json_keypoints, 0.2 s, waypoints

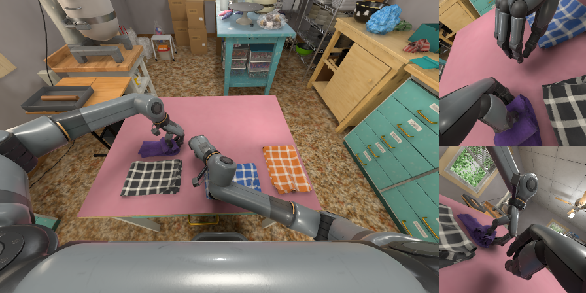R 476 104 180, 44 27 -85, 72 46 52, 6, tips 17 35 123, 25 59 125, 6 58 125, -14 59 121. L 526 218 144, -18 36 -91, -41 82 40, 5, tips 17 -40 121, 25 -62 124, 6 -62 124, -14 -58 121. Base. Head 0 54. Camera 123 0 695, 58 0 -81, 0 -100 0
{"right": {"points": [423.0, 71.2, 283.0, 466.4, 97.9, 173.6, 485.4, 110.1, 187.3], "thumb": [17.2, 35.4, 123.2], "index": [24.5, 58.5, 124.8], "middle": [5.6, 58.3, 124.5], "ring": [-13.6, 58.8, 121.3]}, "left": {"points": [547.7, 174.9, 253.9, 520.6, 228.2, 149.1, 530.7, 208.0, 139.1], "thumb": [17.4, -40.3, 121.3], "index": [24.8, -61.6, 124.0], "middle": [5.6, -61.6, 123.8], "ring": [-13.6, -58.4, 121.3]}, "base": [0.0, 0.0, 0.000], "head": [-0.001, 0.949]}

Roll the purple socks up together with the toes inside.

{"right": {"points": [422.8, 71.5, 283.1, 466.2, 98.1, 173.6, 485.3, 110.3, 187.4], "thumb": [17.3, 35.3, 123.2], "index": [24.2, 57.8, 125.1], "middle": [5.6, 58.5, 124.6], "ring": [-14.0, 59.0, 121.3]}, "left": {"points": [544.3, 183.9, 261.3, 520.9, 228.7, 152.0, 529.3, 211.9, 145.1], "thumb": [21.4, -66.2, 108.2], "index": [23.8, -43.4, 116.9], "middle": [5.6, -53.0, 120.4], "ring": [-13.7, -57.1, 121.0]}, "head": [-0.001, 0.946]}
